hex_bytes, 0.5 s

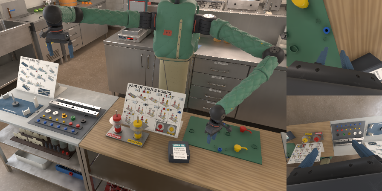R -438 459 1095, 0 100 0, -97 0 24, 110. L 418 957 962, 0 100 0, -78 0 -63, 40. Base. Camera 1044, 0 55 84, 100 0 0

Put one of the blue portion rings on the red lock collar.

8017F17FB800800800000A356399998037EB6A1A32800800800
